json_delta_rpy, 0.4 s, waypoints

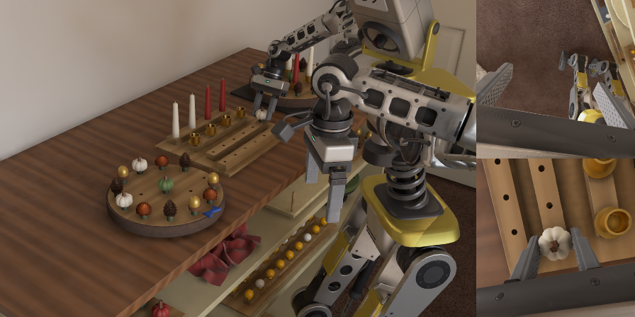R 179 -601 54, 29 30 -91, 70 -71 0, 41. L 296 341 356, 0 0 -100, 0 -100 0, 110. Base. Camera 608 1184 914, -17 -86 -49, -98 18 3

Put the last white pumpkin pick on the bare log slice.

{"right": {"position": {"x": 25.1, "y": 22.8, "z": 42.3}, "grip": 0.28}}
